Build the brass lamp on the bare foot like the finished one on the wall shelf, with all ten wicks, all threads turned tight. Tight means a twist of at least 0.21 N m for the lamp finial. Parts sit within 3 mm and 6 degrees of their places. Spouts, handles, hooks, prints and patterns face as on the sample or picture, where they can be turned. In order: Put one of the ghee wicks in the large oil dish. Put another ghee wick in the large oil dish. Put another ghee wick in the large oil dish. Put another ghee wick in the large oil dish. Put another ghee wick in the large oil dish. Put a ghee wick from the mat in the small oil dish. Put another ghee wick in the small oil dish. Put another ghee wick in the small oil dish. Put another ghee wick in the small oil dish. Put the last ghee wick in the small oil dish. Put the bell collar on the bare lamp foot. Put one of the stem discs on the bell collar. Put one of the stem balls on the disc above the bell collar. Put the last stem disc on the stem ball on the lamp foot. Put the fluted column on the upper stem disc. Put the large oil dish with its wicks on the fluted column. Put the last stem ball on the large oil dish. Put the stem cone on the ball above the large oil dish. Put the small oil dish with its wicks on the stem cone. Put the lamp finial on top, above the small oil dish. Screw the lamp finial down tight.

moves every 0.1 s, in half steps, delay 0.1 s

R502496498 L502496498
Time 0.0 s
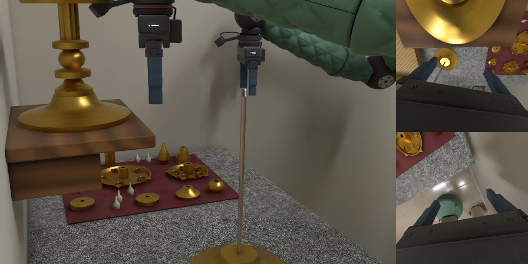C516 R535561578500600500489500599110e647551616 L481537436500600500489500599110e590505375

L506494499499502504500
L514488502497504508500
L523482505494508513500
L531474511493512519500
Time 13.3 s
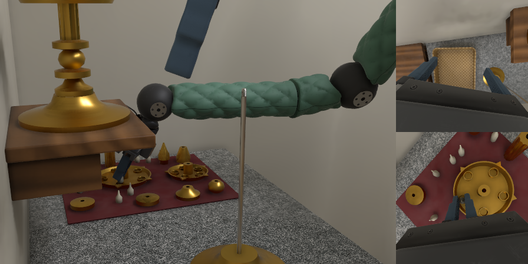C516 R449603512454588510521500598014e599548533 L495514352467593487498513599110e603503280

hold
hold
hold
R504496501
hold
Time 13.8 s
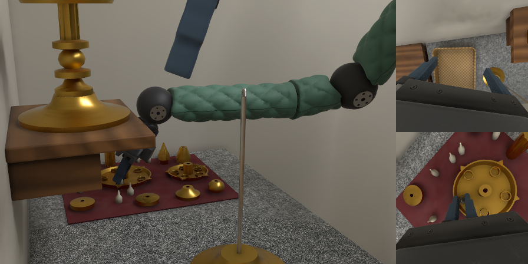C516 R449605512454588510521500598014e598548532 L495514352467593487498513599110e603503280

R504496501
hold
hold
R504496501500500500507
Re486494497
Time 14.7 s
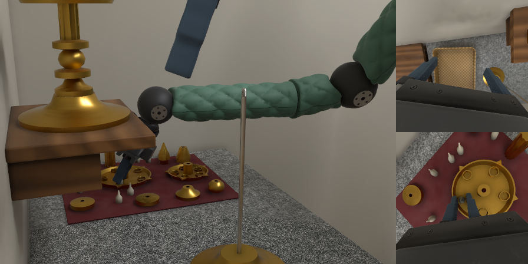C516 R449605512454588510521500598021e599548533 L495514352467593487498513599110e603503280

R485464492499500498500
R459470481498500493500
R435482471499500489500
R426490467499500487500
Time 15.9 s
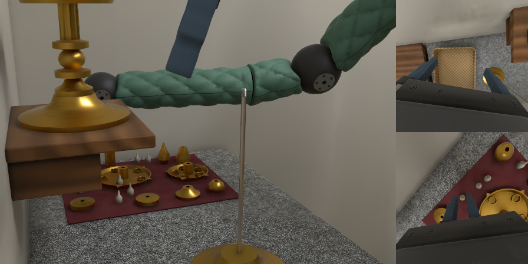C516 R426598503466594508521500598021e571535518 L495514352467593487498513599110e603503280

hold
hold
R502496499
R500496498
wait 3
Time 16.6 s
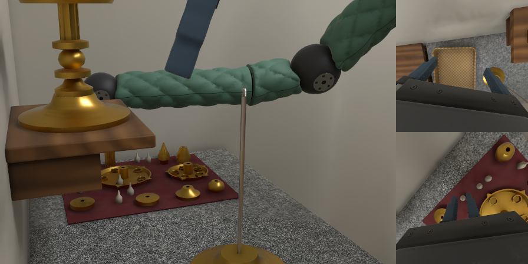C516 R426598503466594508521500598021e570535518 L495514352467593487498513599110e603503280

R500508500498500500500
R499520498
R499528498
R500526498
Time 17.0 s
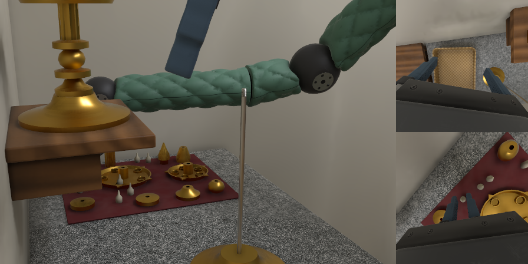C516 R426602502467594507521500598021e570535517 L495514352467593487498513599110e603503280

R502520499
R504512499
R504504499
hold
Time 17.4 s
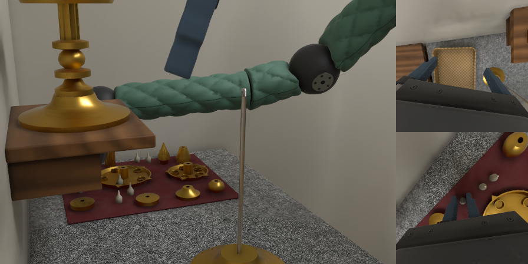C516 R426606502467594507521500598021e569535515 L495514352467593487498513599110e603503280

hold
hold
R502496500500500500491
hold
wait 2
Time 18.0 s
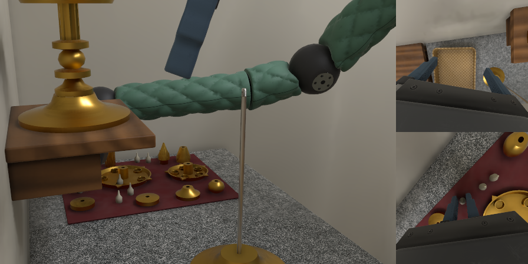C516 R426606503467594507521500598014e569535515 L495514352467593487498513599110e603503280

R504486501
R506468501
R517454515500502500500
R537450534500504500500
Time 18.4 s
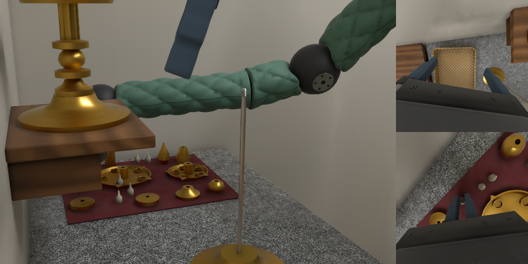C516 R426604503467594507521500598014e570535516 L495514352467593487498513599110e603503280

R554460555500506500500
R565474568500508500500
R572488574500508500500e552514556
R575494577500508500500
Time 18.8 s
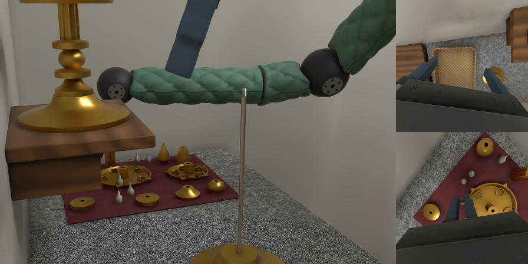C516 R435596513467594508525500597014e580539526 L495514352467593487498513599110e603503280

R572496576500508500500
R569498569500508500500
R561506561500506500500
R550518548500504500500
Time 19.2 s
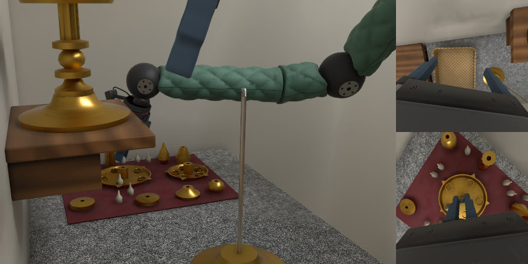C516 R450596528467594510531501595014e594542540 L495514352467593487498513599110e603503280

R531524531500504500500
R517524513
R506514501
R502504499
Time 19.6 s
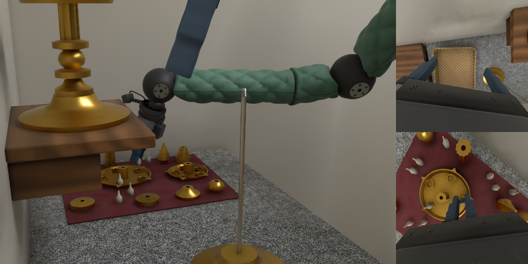C516 R457601535467594511533501594014e601544544 L495514352467593487498513599110e603503280

hold
hold
hold
hold
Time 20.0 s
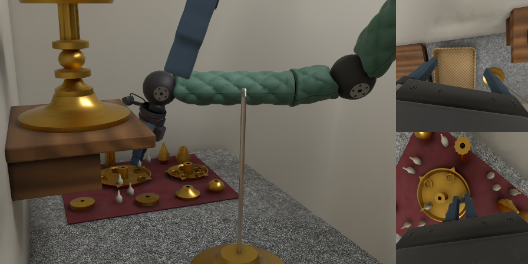C516 R457602536467594511533501594014e601544544 L495514352467593487498513599110e603503280

hold
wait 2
R501504496
R499512496
R499516498
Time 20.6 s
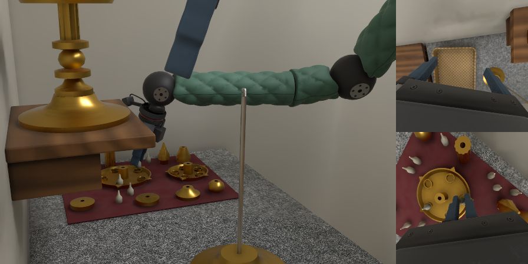C516 R457603535468594511533501594014e601544543 L495514352467593487498513599110e603503280

R500510500
hold
hold
R502496499
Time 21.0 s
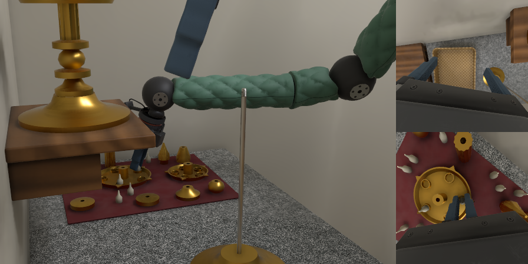C516 R456605535467594511533501594014e601544542 L495514352467593487498513599110e603503280

hold
R502496499500500500507
hold
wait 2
R502492499
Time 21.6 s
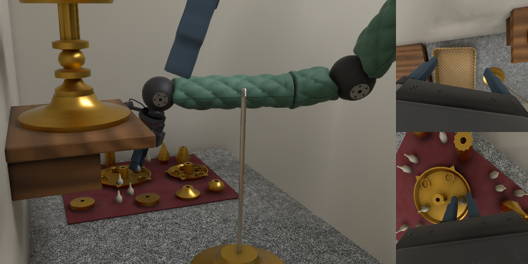C516 R456605535468594511533501594021e601544542 L495514352467593487498513599110e603503280

R496476501
R484458504502502500500
R465440510502506500500
R447434513500508500500
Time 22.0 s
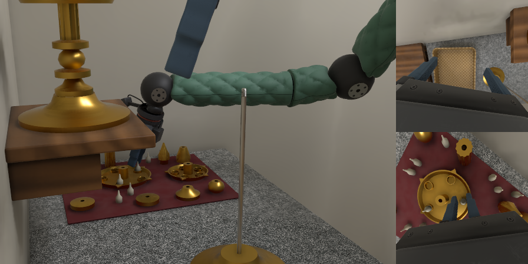C516 R455601536467594511534500594021e599543543 L495514352467593487498513599110e603503280

R427436519500510500500
R414448523500512500500
R408478522500514500500
R410506523500512500500
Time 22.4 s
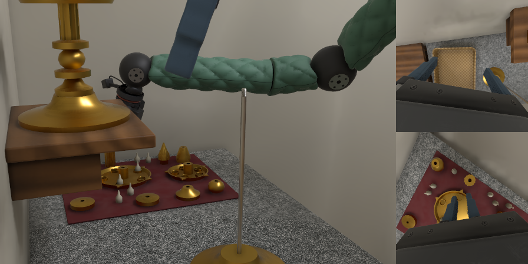C516 R440590540469594514540500592021e585537539 L495514352467593487498513599110e603503280

R432526518500510500500
R453532515
R476530506502504500500
R491522504
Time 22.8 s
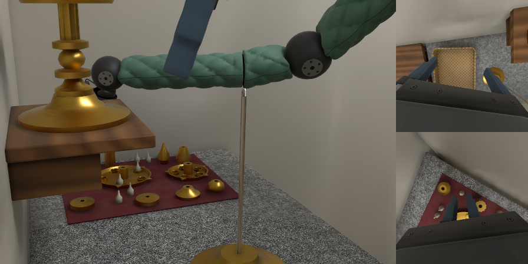C516 R424595544470594515547500588021e568528531 L495515352467593487498513599110e603503280

hold
R502500499
hold
hold
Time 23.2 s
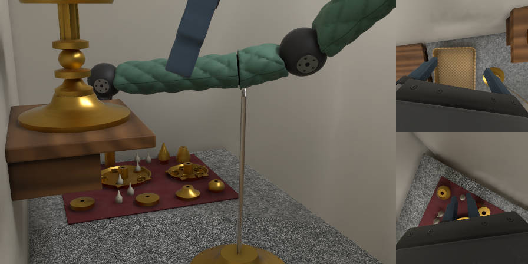C516 R423598545470594516547500588021e565526529 L495514352467593487498513599110e603503280

hold
hold
R500506498
R499518498
R500526498
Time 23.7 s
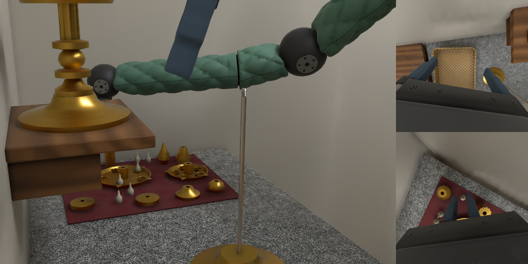C516 R422599544470594516547500588021e565526528 L495514352467593487498513599110e603503280

R502526499
R502520499500500502500
R502512499
hold
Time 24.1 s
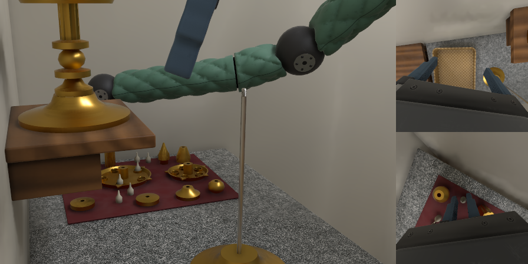C516 R422605544470594516547500588021e563525526 L495514352467593487498513599110e603503280

R504496499
hold
hold
R504494499500500500491
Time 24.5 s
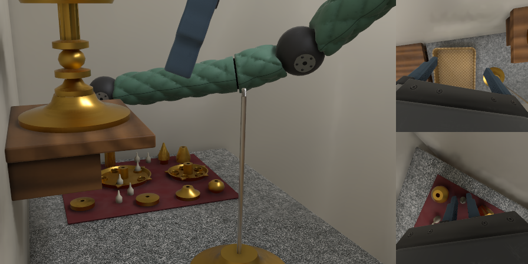C516 R422606544470594516547500588021e563525526 L495514352467593487498513599110e603503280

hold
hold
hold
R502492499
R505478497
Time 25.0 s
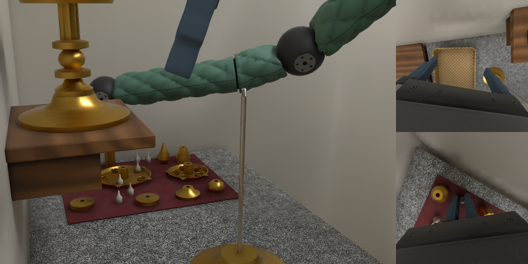C516 R422606544470594516547500588014e563525526 L495514352467593487498513599110e603503280

R512462495
R530450489
R551450478500498500500
R570464468
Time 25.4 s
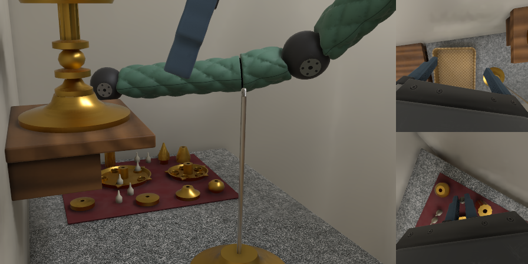C516 R426599543470594516547500588014e567528529 L495514352467593487498513599110e603503280

R576486468500498500500e557538519
R565508471e545528511
R549520479
R528526487
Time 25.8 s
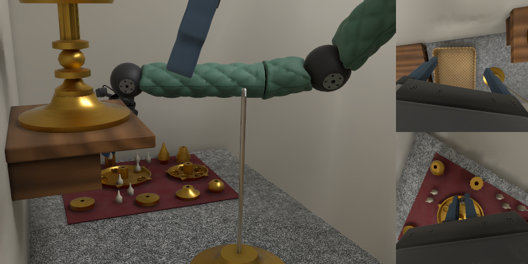C516 R439597537469594516546500589014e582537535 L495514352467593487498513599110e603503280

R514522493
hold
R502500499
hold
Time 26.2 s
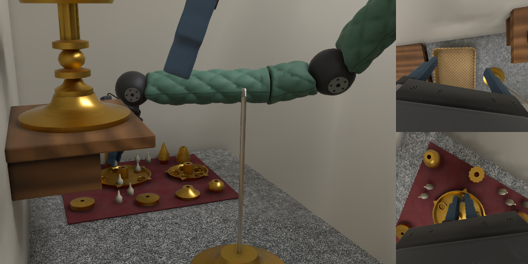C516 R441602536470594516546500589014e585539535 L495515352467593487498513599110e603503280

hold
hold
hold
R502506499
R502514499
